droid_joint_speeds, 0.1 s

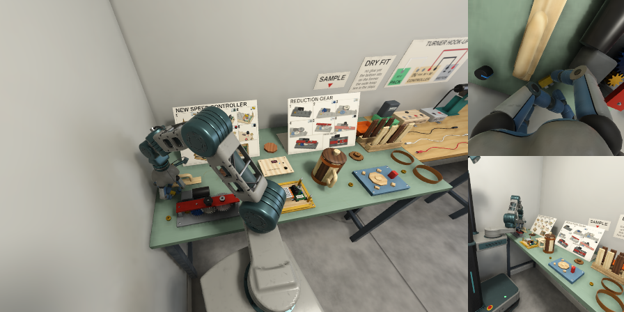R joints 13 -54 32 97 -3 51 -109, 528 235 26, -3 2 -100, -87 49 3, 0, tips 0 29 121, 26 0 157, 0 32 158, -26 0 157. Torso joints 575. Base. Camera 15 134 698, 65 -26 -71, -37 -93 0

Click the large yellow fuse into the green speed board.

[0.00, 0.07, 0.09, -0.06, -0.12, 0.03, -0.06, 1.00, 0.000, 0.000, 0.000, 0.000, 0.000, 0.000, 0.000, 0.000, 0.000, 0.000, 0.000, 0.000, 0.000, 0.000, 0.000, 0.00]
